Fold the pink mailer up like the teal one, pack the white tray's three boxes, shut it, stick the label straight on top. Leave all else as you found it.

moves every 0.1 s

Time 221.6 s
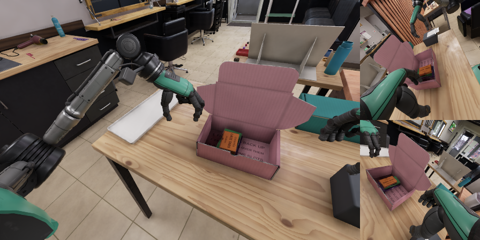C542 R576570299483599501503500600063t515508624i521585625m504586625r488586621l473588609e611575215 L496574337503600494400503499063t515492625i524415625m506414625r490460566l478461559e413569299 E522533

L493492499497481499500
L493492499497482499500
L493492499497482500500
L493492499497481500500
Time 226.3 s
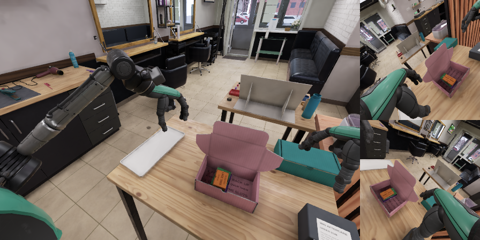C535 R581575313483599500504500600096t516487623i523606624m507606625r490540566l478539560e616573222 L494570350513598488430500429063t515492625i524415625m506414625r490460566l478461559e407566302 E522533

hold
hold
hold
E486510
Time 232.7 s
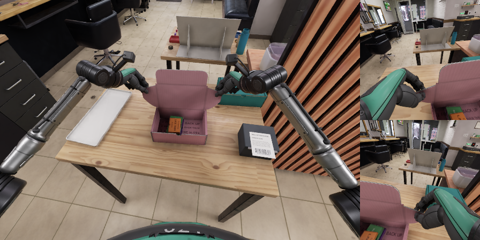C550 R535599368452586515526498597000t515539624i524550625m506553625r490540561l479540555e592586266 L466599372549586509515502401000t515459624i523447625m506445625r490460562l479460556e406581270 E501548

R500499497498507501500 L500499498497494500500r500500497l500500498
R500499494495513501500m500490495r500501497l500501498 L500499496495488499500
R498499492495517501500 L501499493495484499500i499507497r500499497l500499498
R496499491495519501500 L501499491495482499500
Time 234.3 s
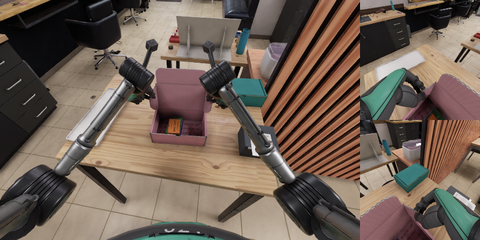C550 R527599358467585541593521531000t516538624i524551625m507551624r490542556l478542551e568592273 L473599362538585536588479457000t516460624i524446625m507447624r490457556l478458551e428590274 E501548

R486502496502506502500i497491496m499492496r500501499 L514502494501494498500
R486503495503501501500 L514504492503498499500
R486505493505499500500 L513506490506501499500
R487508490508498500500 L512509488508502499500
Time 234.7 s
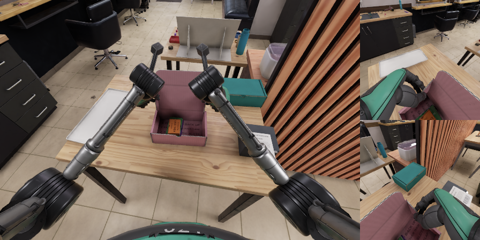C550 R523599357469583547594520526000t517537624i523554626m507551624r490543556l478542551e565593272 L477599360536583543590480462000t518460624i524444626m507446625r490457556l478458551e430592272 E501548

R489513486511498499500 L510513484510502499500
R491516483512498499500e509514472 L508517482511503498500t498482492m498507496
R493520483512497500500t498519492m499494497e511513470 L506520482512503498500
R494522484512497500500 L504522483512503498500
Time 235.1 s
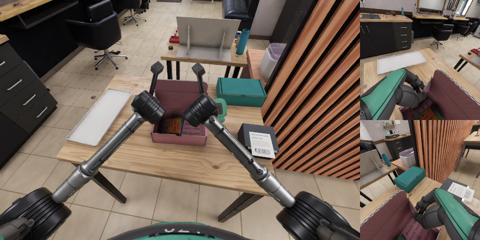C550 R522603351471574561595514528000t518537624i523555626m506550624r490543556l478542551e569598262 L477604354536574557591486460000t518460624i524442626m505448624r490457556l478458551e425596262 E501548

R496524485512497500500 L503524484512503498500t497482493m500505498e479504471
R498525486512497500500t498519492m500496498 L501525486511504499500
R500524488511497499500 L499524488510503499500
R502522490509497499500 L497522491509503499500
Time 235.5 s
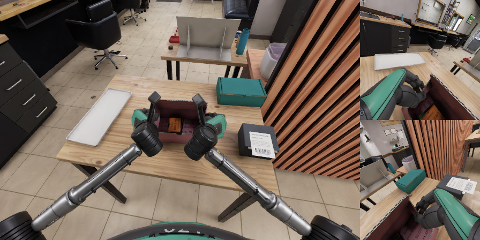C550 R523611345472561574595507530000t517537624i523554626m506550624r490543556l478542551e576600251 L476611348538562569590493457000t517460624i524443626m506447624r490457556l478458551e417597251 E501548

R502517494506497500500 L497518494507503499500
R502512496504498500500t499520492i497487495 L497513496504502499500t498482492i497512495
R500507498 L499508498
R499504500
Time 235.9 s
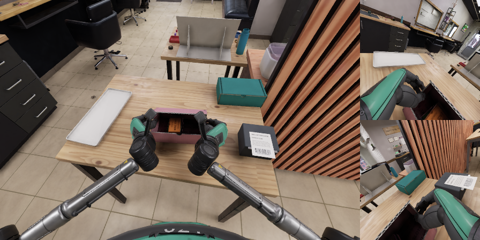C550 R524615343472555578595504531000t515537624i523552626m506550624r490543556l478542551e580600246 L474615347539555574590495456000t515460624i524445625m506447624r490457556l478458551e414597246 E501548

hold
Ri498489496
R498502500 Lt500486495i499507498m500504498
Lt500495498i500502499m500501499
Ri498490496 Lt500501500i500499500m500499500
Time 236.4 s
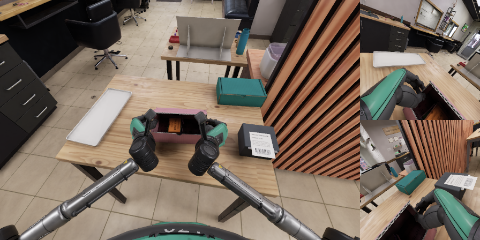C550 R524616343472555578595504531000t515537624i524552626m507550624r490543556l478542551e580600246 L474615347539555574590495456000t515461624i524445625m506447624r490457556l478458551e414597246 E501548

L501502500t500501500i499499500m500499500
L501501500i499501500
L501500499t499501500i499500500m500499500
L500498495t499504500i500497500m500496500
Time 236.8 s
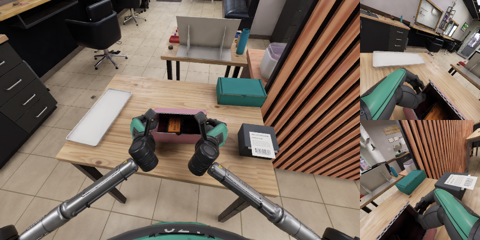C550 R524616343471555578595504532000t515537624i525552626m507550624r490543556l478542551e580600246 L474615346540556573589495455004t515463624i524443625m506445625r490457556l478458551e414597245 E501548

L498488485500501501500t500511499i500490499m500489500r500502504l501502503
L495479477500503502500t500511500i500487499m500488501r500501504l500501503e484493492
L488480482498507505500r500502507l500501504e472485495
L480488492497512509500i500498500
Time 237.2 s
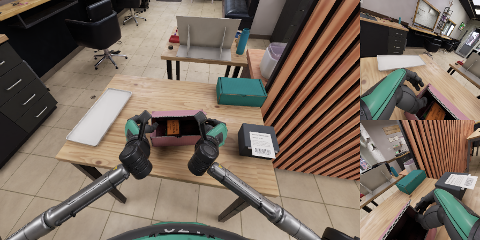C550 R524615343471555578595505532000t515537624i525551625m507550624r490543556l478542551e580600246 L472609339541558570587497451027t515473624i524430625m506433625r490459560l478459554e407594243 E501548

L476493501497515511500i500502501r500500504l501502504
L476497504497516511500r500500502
Rt501520492i496490496m499496499 L476498505497516511500r500500502l501501503
L477497505497516511500i500501500
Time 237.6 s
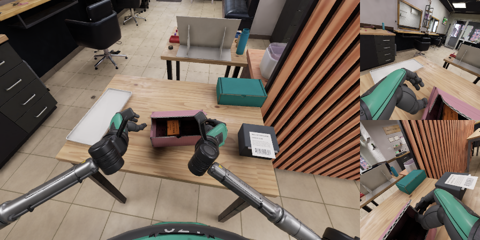C550 R524616343471555578595505532000t515537624i524551625m506550625r490543556l478542551e580600246 L462608339545568557574507433028t515475624i524432626m506432625r490460565l479461558e392581242 E501548

L480496505496515511500r500500501
L484495504494515511500l500500501
L491492503493514511500
L496490503492513511500
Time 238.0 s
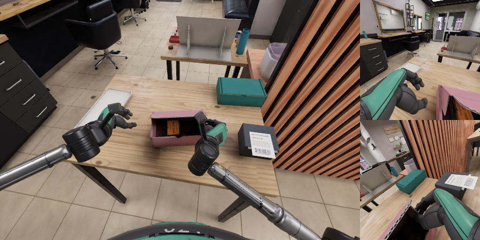C550 R524616343471555578595504532000t514537624i523551626m506550625r490543556l478542551e580600246 L456606340544579542556512418028t515475624i524432625m506432625r490460566l479461560e383567245 E501548

L500490503491513511500
L500490502490513511500
L501490502490513511500
L501489502491513511500
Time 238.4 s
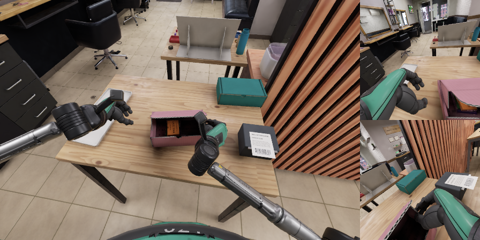C550 R524616343471555578595504532000t514537624i523551626m506550625r490543556l478542551e580600246 L455603340537590522538507408028t515475624i524432625m506432625r490460566l479461560e381562251 E501548

L501490502491513511500
L501490502490513511500
L501490503490513510500
L501490503491513510500
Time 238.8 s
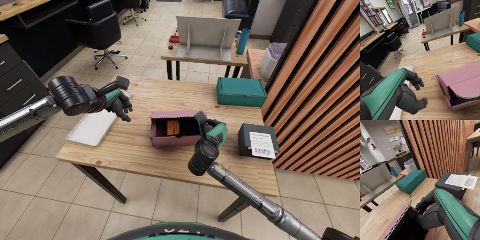C550 R524616343471555578595504532000t514537624i523551626m506550625r490543556l478542551e580600246 L455599340525597503519498402028t515475624i524432625m506432625r490460566l479461560e383562258 E501548

L502491502491513511500
L502491502491513511500
L501491502491512510500
L501492501492511510500
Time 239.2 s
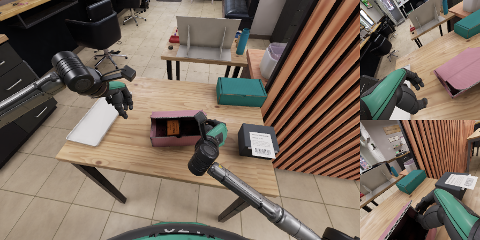C550 R524616343471555578595504532000t514537624i523551626m506550625r490543556l478542551e580600246 L455595340509599487502486401028t515475624i524432625m506432625r490460566l479461560e387562267 E501548

L501493501493509508500
L501495501495506505500
L501498501498503503500
hold
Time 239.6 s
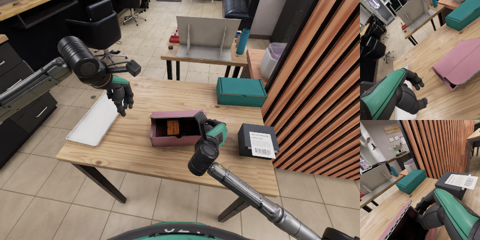C550 R524616343471555578595504532000t514537624i523551626m506550625r490543556l478542551e580600246 L455593340499598479494479402028t515475624i524432625m506432625r490460566l479461560e391561272 E501548

L500500500
hold
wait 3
L499501501
hold
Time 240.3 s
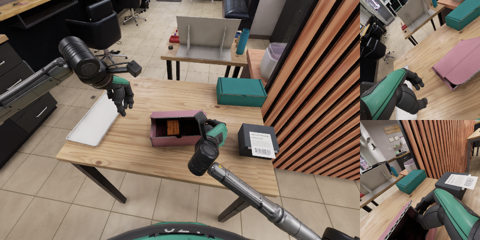C550 R524616343471555578595504532000t514537624i523551626m506550625r490543556l478542551e580600246 L455593340499598479494479402028t515475624i524432625m506432625r490460566l479461560e391561272 E501548

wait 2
Lt500501500i500498500
Rt503521491m500497498 Lt500508502i500489502m500494501r500500503l500500501
Lt500522502i499477502m500481502r499499525l501502514
Lt500529500i498469499m499474502r497474550l499490538
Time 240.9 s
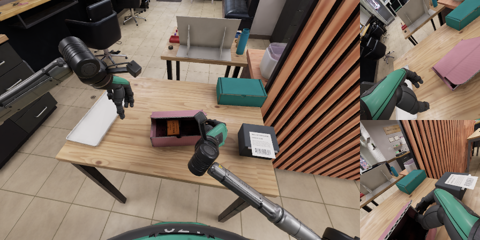C550 R524616343471555578595504532000t515538624i523551626m506551625r490543556l478542551e580600246 L455593340499598479494479402058t515490627i523414628m506419627r489461583l479464570e391561272 E501548

Lt500528496i497477497m498472499r498440549l494458546
Li498486497m498480498r499442527l492438526
Lt500508498m499488498r500467506l495451504
Lr500485498l499475493
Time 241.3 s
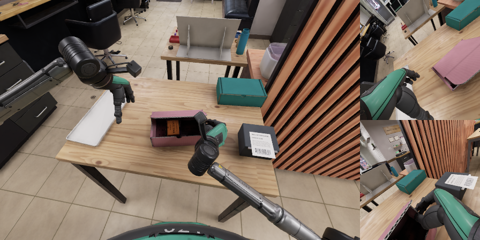C550 R524616343471555578595504532000t515538624i523551626m506551625r490543556l478542551e580600246 L455593340499598479494479402096t515512623i521395624m504394626r488400624l472402606e391561272 E501548

Lr500492498l500491496
Ll500495497
L506500497500499500500
L516500493500497500500r500499500
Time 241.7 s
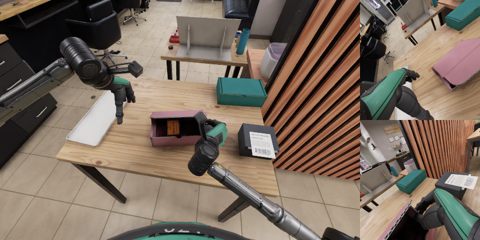C550 R524616343471555578595504532000t515538624i523551626m506551625r490543556l478542551e580600246 L456593339499598479495479402096t515512623i521394624m504393626r488394622l473398604e391562272 E501548

L527500488499495500500
L536501484499493500500
L543501485500492500500
L547501489500494500500e532510524
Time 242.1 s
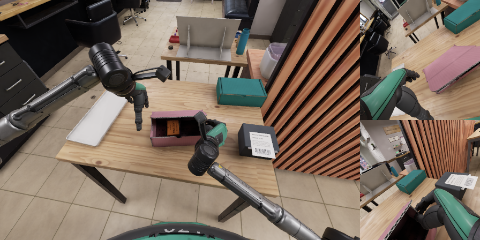C550 R524616343471555578595504532000t515538624i523551626m506551625r490543556l478542551e580600246 L472594334501598479505479402096t515512623i521394624m504393626r488393622l473399604e399566278 E501548

L549500495
L549501500500499500500
L547503502
L542506502
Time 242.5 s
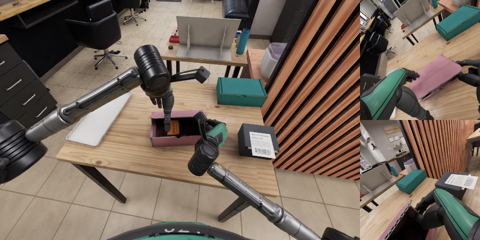C550 R524616343471555578595505532000t515538624i523551626m506551625r490543556l478542551e580600246 L492595334501598479507479402096t515512623i521394624m504393626r488393622l473399604e415569289 E501548

Rt501511497i499495498m500498500 L530512501
Rt500501500i500499500m500499500 L515517501500500499500
R500501500t500499500i500501500m500501500 L504516501
R499500501t500499500i500502500m500502500
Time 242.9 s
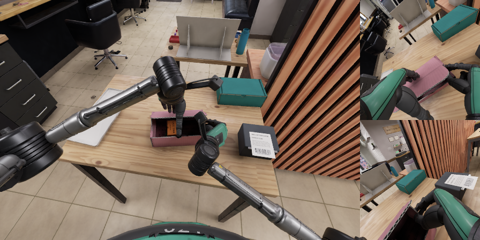C550 R524616343471556578594505532002t515535625i523552626m506551625r490543556l478542551e580600246 L498600334502598479506479402096t515512623i521394624m504393626r488393622l473399604e422572290 E501548

R499499500t500502500i500500499m500500499 L499502500500500500500
R500498498t500501499i499500500m500501500
R502492490500499499500t500495499i499507500m500508500r500499501l500499501
R505482479499497498500t500487499i500515500m500515500r500499502l501498504e515495492
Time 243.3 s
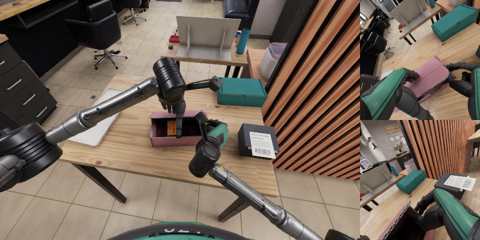C550 R524613340470556577594504534009t515533624i522557626m506557625r490542556l478542551e581600245 L498601334502598479506479402096t515512623i521394624m504394625r488393622l473399604e422572290 E501548

R511479478498494496500t500486499m500514500r500498506l500499503e526491491
R518484487497489493500t500493501i501508500r500499504l501498505e534485494
R523491496496485490500t500501501m500503501l500500503e540480496
R523495502496484489500r500500502l500500503e541475498 Lm500501500
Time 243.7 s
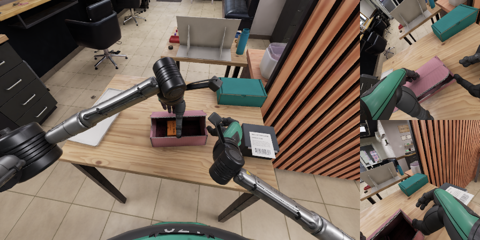C550 R532608335465563569587496549029t515524625i523568626m506568625r490541561l478540556e594594243 L497600334501598479506479402096t515512623i521394624m504393625r488393622l473399604e421572290 E501548

R523497504496484490500t500497500i500506500m500506500l500500502 L500501500
R523497505496484490500t500490500i500511500m500511500r500500502 L500503499
R521498504496484490500t500484500i500516500m500516500r500500502l501500501 L500505498
R517498506497484490500t500483500i500517500m500517500r500500502l501500501 L500506497
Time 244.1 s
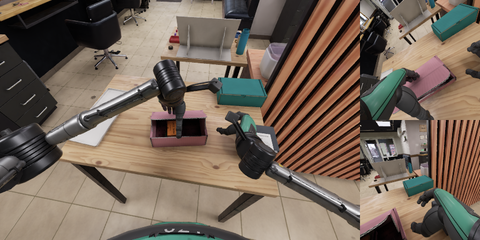C550 R540608336460572556572487568055t515512625i523582626m506582625r490541564l478540558e609582243 L498602334501598480507480402096t515512623i521394624m504394625r488393622l473399604e421572290 E501548

R512497509499484491500t500488500r500500502 L500507497
R506497512500483491500r500500502l500499501 L500508498
R502497513501482492500 L501508498
R500497513501482492500 L501507498
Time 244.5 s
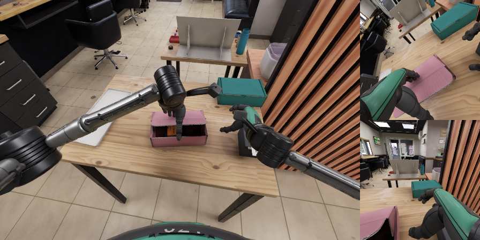C550 R542607341456578546550479584072t515503625i523590626m506591625r490541566l478539560e617572244 L498604333501598480507480402096t515512623i521394624m504394625r488393622l473399604e421573288 E501548

R499497513502483493500 L501506498
R499497514502483493500 L500506499
R499497514501482493500 Lm500499500
R499497513501482492500
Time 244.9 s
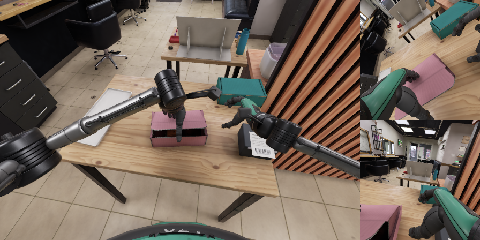C550 R542606346454581536525473593073t515503625i523591626m506591625r490541566l478539560e619566248 L498606333501598480507480402096t515512623i521394624m504394625r488393622l473399604e421574288 E501548

R499497513502482492500
R498497513501482493500
R498497514501482493500
R499497514502483492500
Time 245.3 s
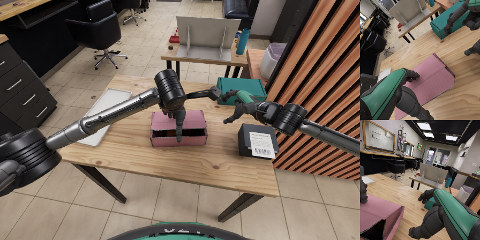C550 R541605351455586526497469595073t515503625i523591626m506591625r490541566l478539560e621560253 L498606333501598480507480402096t515512623i521394624m504393625r488393622l473399604e421574288 E501548

R499497513502483492500
R498497513501482493500
R497497513501482493500
R495498513502482492500
